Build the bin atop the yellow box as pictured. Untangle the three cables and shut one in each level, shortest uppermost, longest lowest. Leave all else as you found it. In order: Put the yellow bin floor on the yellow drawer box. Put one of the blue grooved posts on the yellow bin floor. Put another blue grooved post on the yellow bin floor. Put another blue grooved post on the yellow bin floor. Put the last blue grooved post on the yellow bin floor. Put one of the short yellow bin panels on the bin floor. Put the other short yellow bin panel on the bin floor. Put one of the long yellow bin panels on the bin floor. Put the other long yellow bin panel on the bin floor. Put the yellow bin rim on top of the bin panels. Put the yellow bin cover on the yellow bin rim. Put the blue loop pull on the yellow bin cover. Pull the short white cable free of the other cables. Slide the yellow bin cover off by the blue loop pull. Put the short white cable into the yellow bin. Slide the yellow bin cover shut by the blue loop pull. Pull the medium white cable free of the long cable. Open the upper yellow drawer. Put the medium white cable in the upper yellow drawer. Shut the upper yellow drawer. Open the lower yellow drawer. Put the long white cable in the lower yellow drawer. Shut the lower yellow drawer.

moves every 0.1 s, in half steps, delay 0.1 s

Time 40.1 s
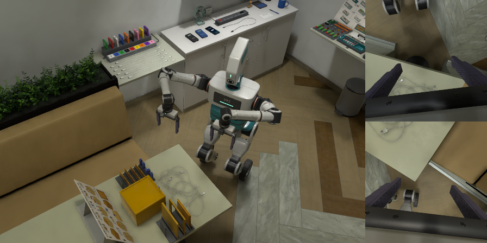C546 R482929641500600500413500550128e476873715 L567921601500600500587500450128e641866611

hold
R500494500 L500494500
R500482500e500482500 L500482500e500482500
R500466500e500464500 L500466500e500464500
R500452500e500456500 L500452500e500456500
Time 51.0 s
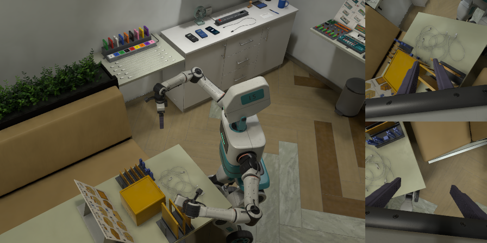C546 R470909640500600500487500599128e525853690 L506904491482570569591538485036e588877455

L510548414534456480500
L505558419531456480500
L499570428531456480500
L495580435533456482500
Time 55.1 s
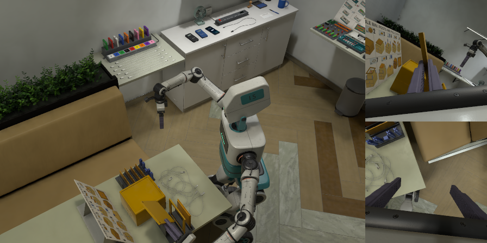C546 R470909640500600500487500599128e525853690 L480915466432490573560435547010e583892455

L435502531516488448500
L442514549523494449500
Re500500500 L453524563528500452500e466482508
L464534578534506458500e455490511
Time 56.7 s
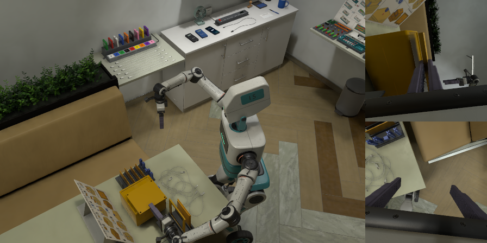C546 R470909640500600500487500599128e525853690 L461933498440503580498400503010e565893461

L500526500
L500524500500500500510
hold
L501520499504500504500
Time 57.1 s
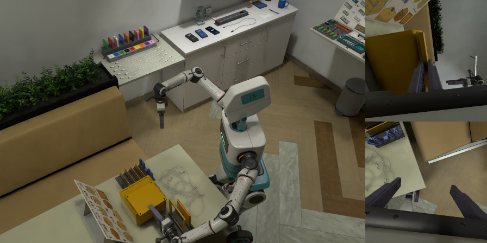C546 R470909641500600500487500599128e525853690 L461936498440507580496400505010e563894462

hold
L504516496
L513516485
L521516473
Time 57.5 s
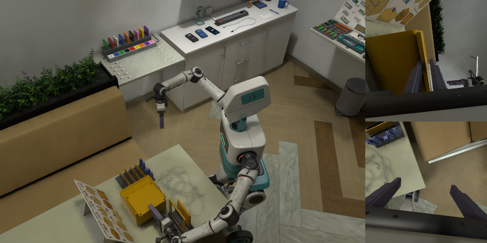C546 R470909641500600500487500599128e525853690 L461936498440507580496400506020e563894462

L528518461
L528510461
L514476483
L504462499e510482493
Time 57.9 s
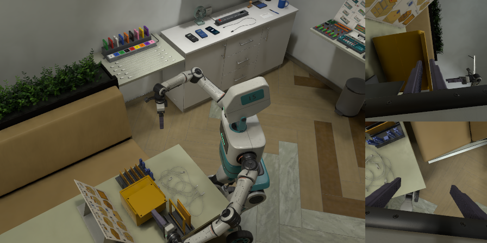C546 R470909640500600500487500599128e525853690 L465938491440504580497400504020e566896461

L494474511e499480499
L486492520e492494503
L482498524e486500506
L483500523
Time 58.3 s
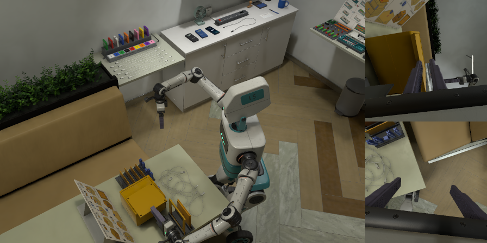C546 R470909640500600500487500599128e525853690 L464933494440503580498400503020e566893461

L484500521
L484502521
L484500521
L484500521
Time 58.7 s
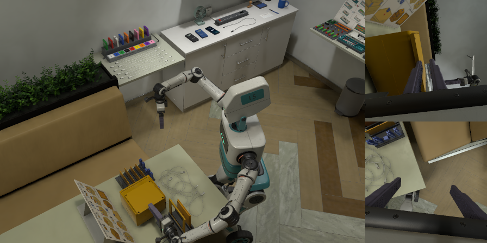C546 R470909640500600500487500599128e525853690 L460933499440503580498400503020e564893462

L484500521
L486500520
L490500513
hold
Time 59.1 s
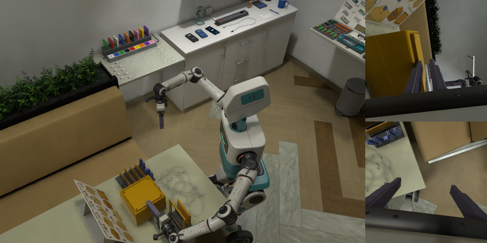C546 R470909640500600500487500599128e525853690 L457933503440503580498400503020e561894463

hold
hold
L497500503
L494500508
L491500511
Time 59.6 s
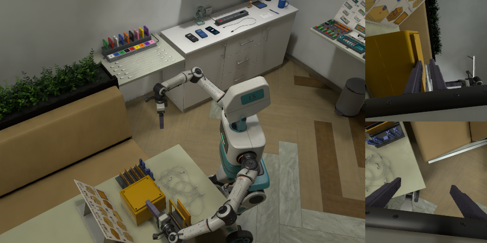C546 R470909640500600500487500599128e525853690 L456933504440503580498400503020e561894463

L491500511
hold
hold
hold
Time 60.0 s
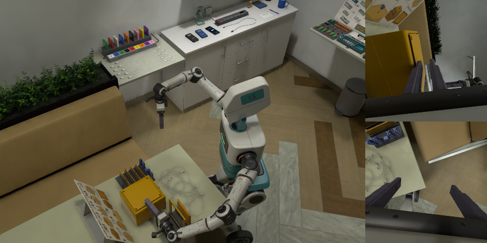C546 R470909640500600500487500599128e525853690 L455933506440503580498400503020e560894464

R500496500 L500498500
R500486500e500486500 L500486500e500484500
R500470500e500470500 L500470500e499466501
R500456500e500458500 L500456500e500456500
R500448500e500454497 L501448501e503452497
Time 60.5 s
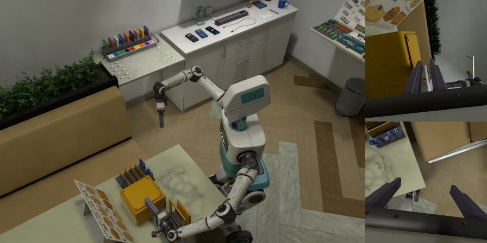C546 R470905640500600500487500599128e525850690 L455930505440503580498400503020e560890464

R500450500e500456497 L500450500e503454497
R500458500e500460500 L500458500e501460499
R500462500e500460500 L500462500e500462500
R500462500e500460500 L500460500e500460500
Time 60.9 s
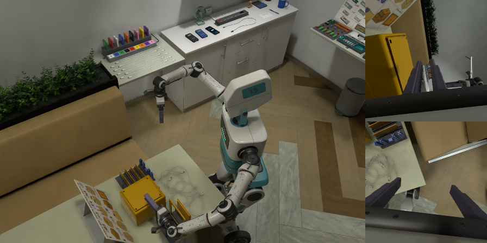C546 R470895640500600500487500599128e525841690 L455919506440503580498400503020e560880464

R500462500e500460500 L500460500e500460500
R500460500e500460500 L500460500e500460500
R500464500e499462501 L500464500e499462501
R500472500e499464504 L500472500e494466503
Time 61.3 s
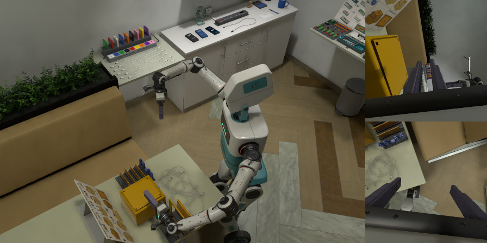C546 R470886640500600500487500599128e525832690 L455911506440503580498400503020e560872464

R500488500e500478503 Le494482503
hold
hold
hold
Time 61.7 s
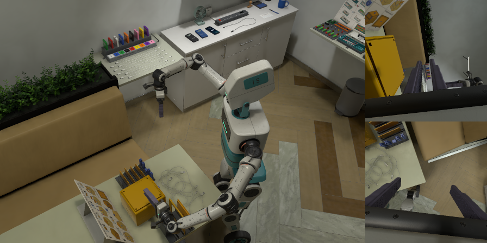C546 R470883640500600500487500599128e525827690 L455907506440503580498400503020e560867464

hold
hold
B500500495
B500500484
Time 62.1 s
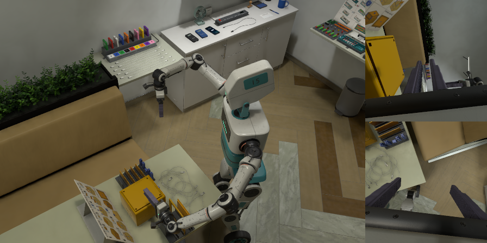C546 R470883640500600500487500599128e525827690 L455907506440503580498400503020e560867464

B500500471
R500500503 L499498504 B500500459
R501500504 B500500449
B500500440
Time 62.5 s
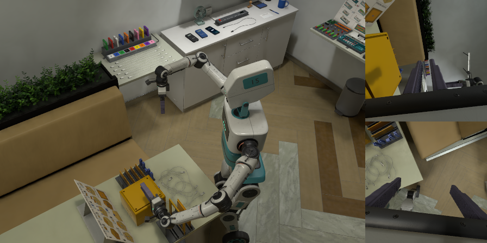C546 R474883651500600500495500600128e533827696 L449907518446503584499400503020e550867468

L500500503 B500500433
B500500428
B500500425
B500500423
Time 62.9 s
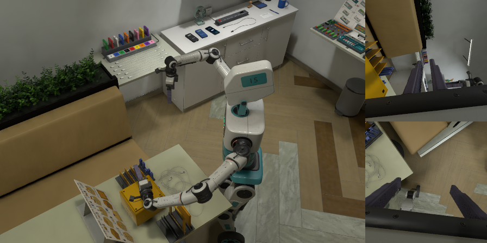C546 R489883675500600500515500599128e555827708 L437907550464503593499400503020e526867481

B500500424
R501500501 B500500427
B500500432
B500500439
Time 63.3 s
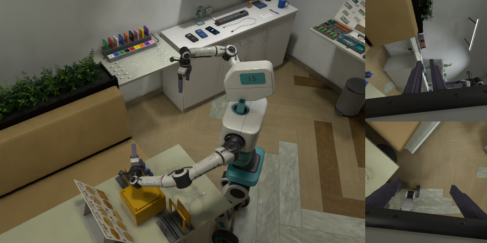C546 R513883702500600500539500592128e589827717 L432907594489503599500400503020e498867507

R499498499 B500500447
B500500457
R499500499 B500500469
R499500499 L499500496 B500500482
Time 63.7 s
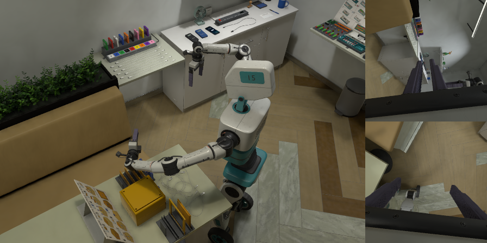C546 R531882714500600500553500585128e606827717 L434907619504503600501400503020e487867522

B500500493
R497500497 L499500496
hold
hold
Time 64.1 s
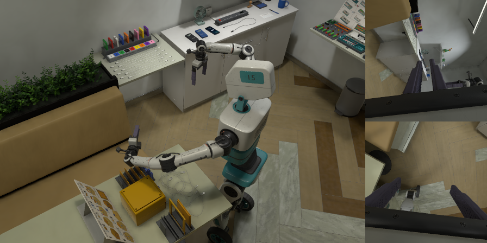C546 R533882715500600500554500584128e607827717 L434907622506503600501400503020e487867523

hold
L513524479479502513514
L523546458459504527500e519468448
L527552445452506531500e526466438
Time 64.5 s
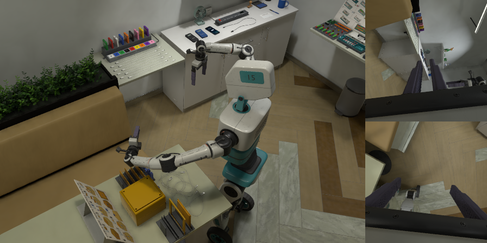C546 R533883715500600500554500584128e607827717 L435909621507510599504401509020e487865521

L527554445452508531500e526470449
L524554445450512529500e524480456
L526556444449514528500e521486465
L527554442449518528500e517482475
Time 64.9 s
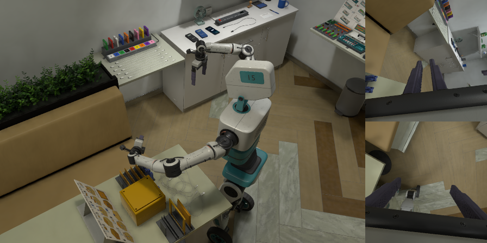C546 R533882715500600500554500584128e607827717 L441921609506545589528414542020e493860509

L529552441449520525500e513486482
L526552441449522522500e507492490
L524552439449524522500e503490497
L524550436449524520500e501494499
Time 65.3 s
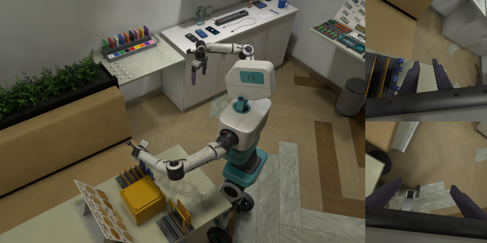C546 R533882715500600500554500584128e607827717 L447932596505576565550442564034e496857504

L526548435449526517500
L524546434449528514500
L524544436448528512500e487498518
L524544436448528510500e484502524
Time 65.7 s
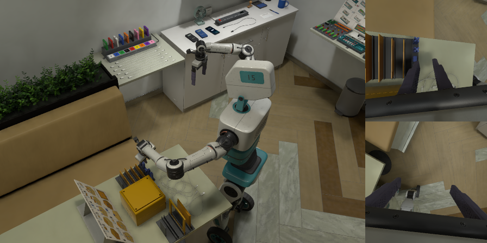C546 R533882715500600500554500584128e607827717 L453943581502596527571479568034e495855506

L523540441453526507500e483498528
L514522463472518503500e487502521
L504506487489506500500
L500502497
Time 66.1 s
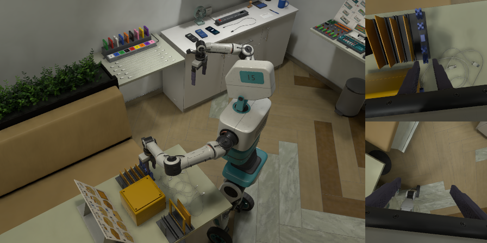C546 R533882715500600500554500584128e607827717 L457950571500600501581499559034e493856510

hold
hold
hold
L500520500
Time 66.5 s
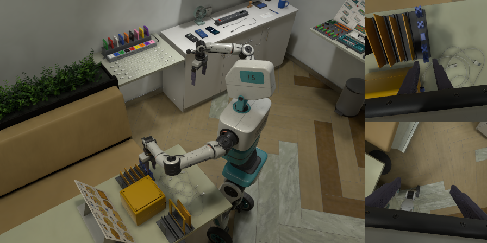C546 R533883715500600500554500584128e607827717 L457950571500600500581500559034e492856510

L499540501
L499550501
L500548500
L500534500
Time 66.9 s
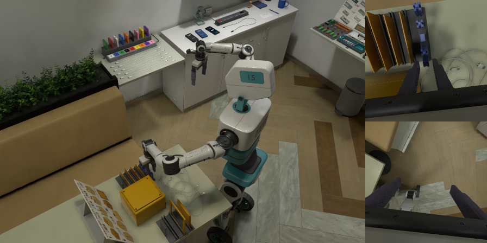C546 R533883715500600500554500584128e607827717 L457958571500600500581500559034e491858512

L500520500
hold
L500502500
L500500500500500500466
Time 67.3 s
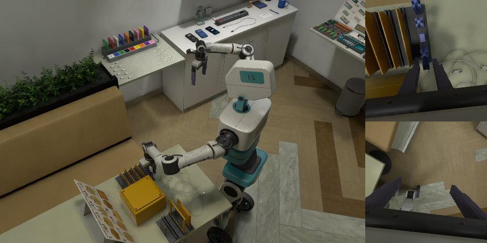C546 R533882715500600500554500584128e607827717 L457962571500600500581500559034e490860514

hold
hold
hold
hold
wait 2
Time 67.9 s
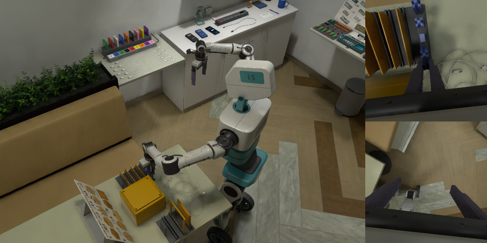C546 R533882715500600500554500584128e607827717 L457962571500600500581500559015e490860514

hold
L501472499
L507442493497500497500
L535424468486496489500e511470483
L563422438475494480500
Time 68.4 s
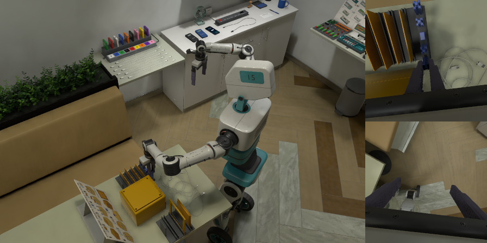C546 R533882715500600500554500584128e607827717 L458954570502600498581500559015e491858511

L564416425482498482500
L550412422497504489500
L533412420511510500500
L520416415523512509500
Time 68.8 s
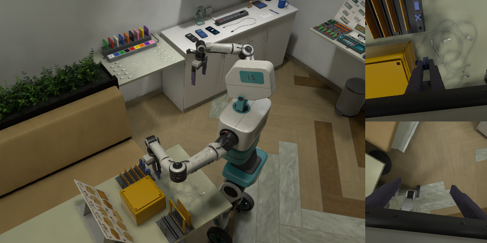C546 R533882715500600500554500584128e607827717 L470935554510599491581497559015e500855500

L512432404524510513500
L509452393517504511500
L509482381501494507500
L512508381489486503500
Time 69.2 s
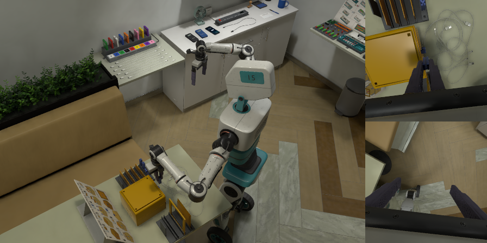C546 R533882715500600500554500584128e607827717 L473922533501600506584496555015e524868480

L509512424487490501500
L503506472
hold
hold
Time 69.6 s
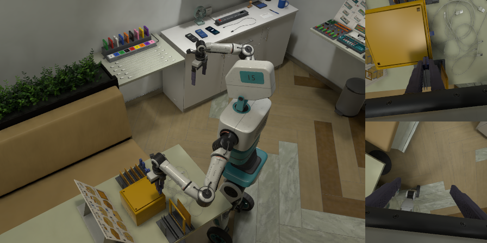C546 R533882715500600500554500584128e607827717 L474924520500600500581500559015e533873477

L499508496
L497514494
L499518496501500499500
L500518500
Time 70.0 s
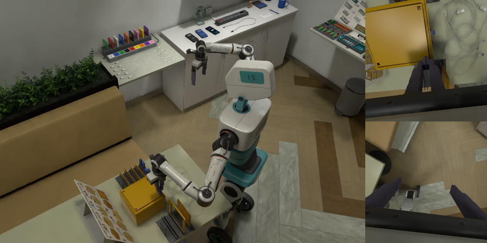C546 R533882715500600500554500584128e607827717 L474926519500600500581500559015e533873476

L501522501
L500532500e507510499
L500542500
L500552500
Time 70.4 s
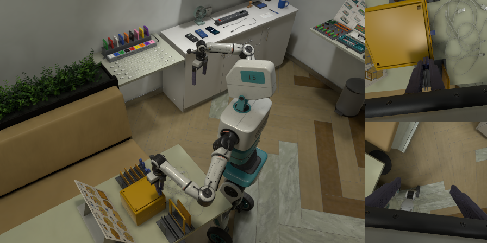C546 R534882715499600500554500584128e607827717 L473926519500600499581501559015e533873477

L503552497
hold
hold
L507544490500500497500
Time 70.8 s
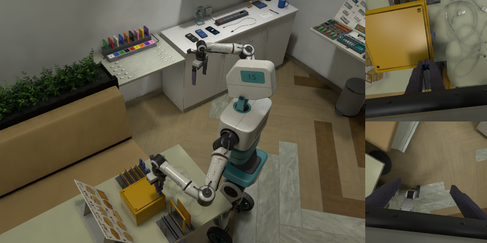C546 R534883715499600500555501584128e607827717 L473928520499600500581501559015e533873477

hold
hold
L507532490
L507520490
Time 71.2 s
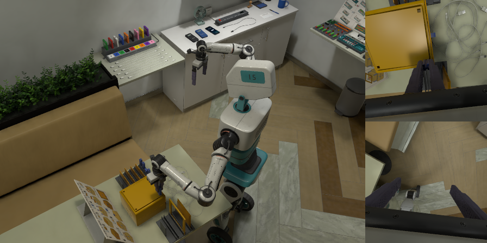C546 R534883715499600500554501584128e607827717 L473928520498600500581501558015e534873477

L507508490
L506498492
hold
L500502500
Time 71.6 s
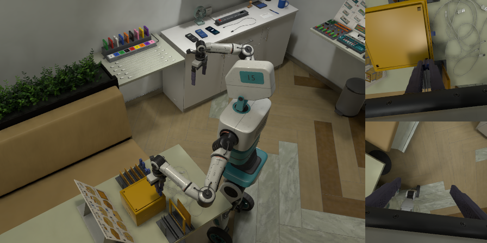C546 R533882715500600500554500584128e607827717 L474927519500600500581500559015e534874476

L501508501
L500510500
hold
hold
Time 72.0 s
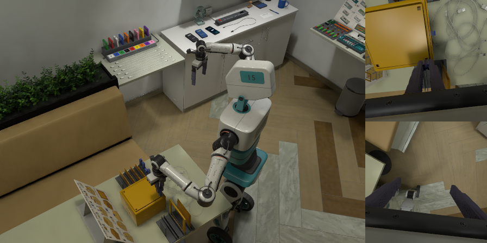C546 R533882715500600500554500584128e607827717 L474928519500600500581500559015e534873476

hold
L500512500
L500510500
L501508501
L500508500
L500508497
hold
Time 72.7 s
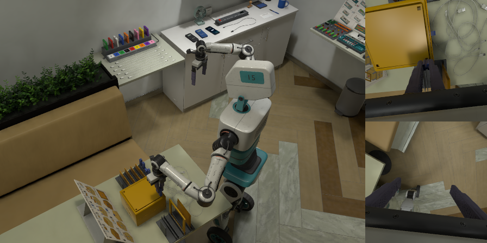C546 R533882715500600500554500584128e607827717 L474928519500600499581500559015e534873476

L497506500
hold
L499508501
hold
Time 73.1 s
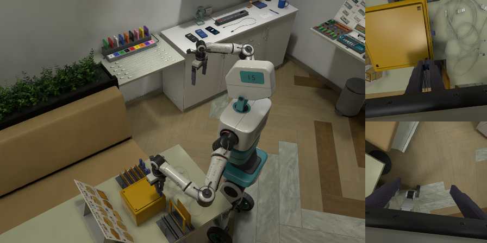C546 R533882715500600500554500584128e607827717 L474928519500600500581500559015e534873476

L500506503
hold
L501506504
L503506503
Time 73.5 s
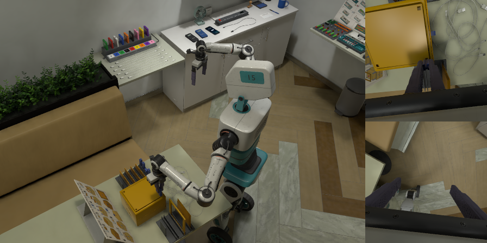C546 R533882715500600500554500584128e607827717 L474928519500600499581500559015e534873476

L504506499
hold
L503508497
L504508496
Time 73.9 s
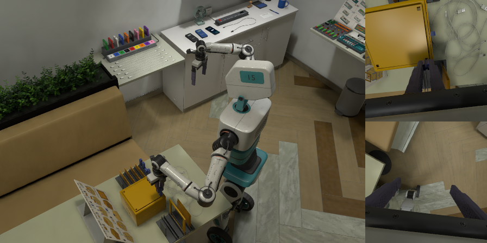C546 R533882715500600500554500584128e607827717 L474928519499600500581501559015e535873476

L503508494
L500506494
L499508493
L497508494
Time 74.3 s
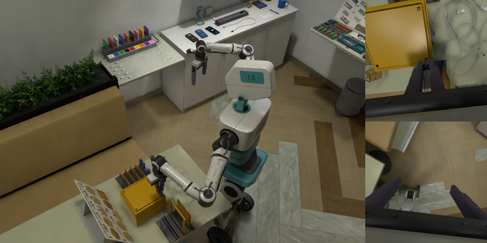C546 R533883715500600500554500584128e607827717 L474927519499600501581500559015e535873476

L496506493
L494506497
L494508500
hold
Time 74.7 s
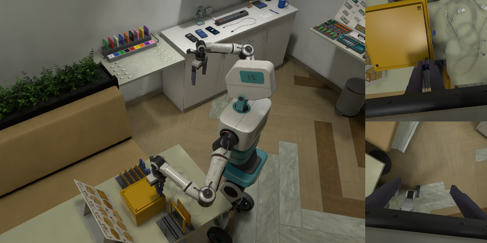C546 R533882715500600500554500584128e607827717 L473927518500600501581499559015e534873476

L494506503
L494506506
L497506506
L501506507
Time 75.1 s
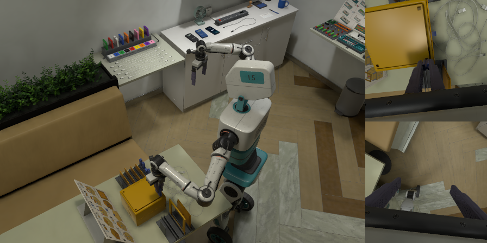C546 R533882715500600500554500584128e607827717 L473928519500600499581500559015e533872477

L503506506
L504506504
L506506503
L507506501
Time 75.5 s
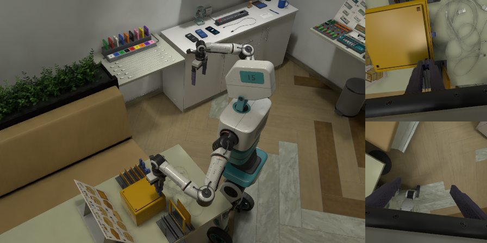C546 R533882715500600500554500584128e607827717 L473928520500600499581501559015e533872476

hold
L507506499
L507506496
hold
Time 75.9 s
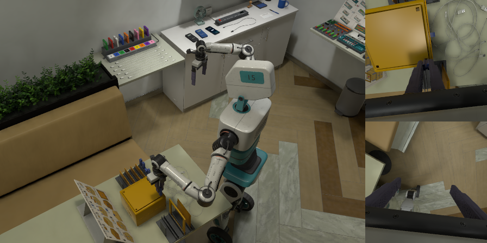C546 R533882715500600500554500584128e607827717 L474928520499600500581501559015e534873476

L504508496
L503508494
L501506493
L501506493
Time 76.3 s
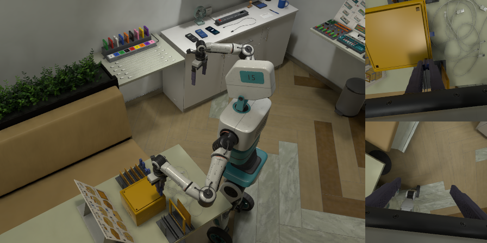C546 R533883715500600500554500584128e607827717 L474928519499600501581500559015e535873476

L501506493
L500508492
L499508493
L496506493
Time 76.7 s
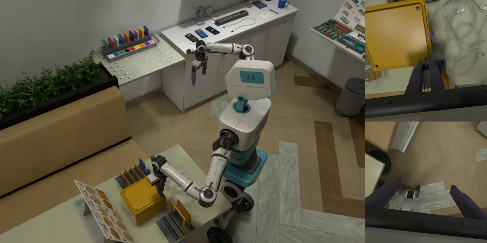C546 R533883715500600500554500584128e607827717 L474927519500600501581500559015e535873476

L496508493
L494508494
L494506494
L494506497
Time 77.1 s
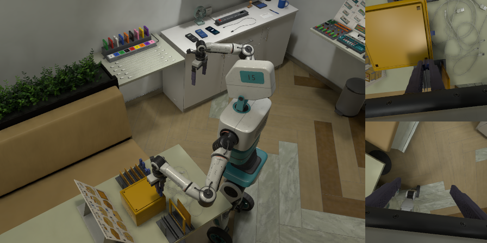C546 R533882715500600500554500584128e607827717 L474927518500600501581499559015e535873476

L493506499
L494506500
L494506503
hold
